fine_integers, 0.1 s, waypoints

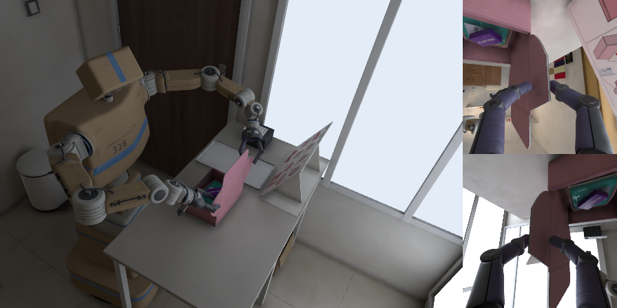R 548 -108 191, 49 61 -62, -78 62 0, 25, tips 0 -20 146, 0 22 146. L 596 184 190, 28 -80 -53, 94 33 -1, 23, tips 0 20 146, 0 -20 147. Base. Camera 844 -1014 1297, -20 72 -66, 93 35 10
54832,-10813,19058,-9902,20577,4809,2490,0,-1965,14616,0,2185,14628,59607,18351,18955,12826,18138,-7145,2305,0,1974,14621,0,-1991,14659,0,0,0

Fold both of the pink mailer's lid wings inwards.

54906,-10567,19020,-9771,20640,4781,1725,0,-1465,14617,0,1785,14628,59576,18164,18914,12891,18092,-7197,1455,0,1474,14621,0,-1491,14659,2,1,-1
